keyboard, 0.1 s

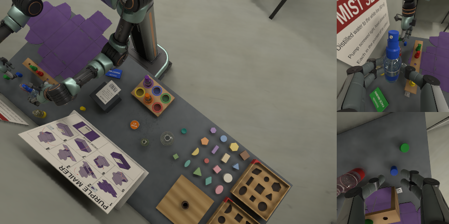R -834 1231 428, 0 100 0, -59 0 81, 34, tips 0 -26 145, 12 25 147, -12 25 146. L -601 1064 271, -75 63 19, 36 14 92, 29, tips 0 22 144, 12 -25 147, -12 -24 146. Base. Camera 1303, 0 99 17, 100 0 0

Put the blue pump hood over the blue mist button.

R> d1 f7 w1 L> x15
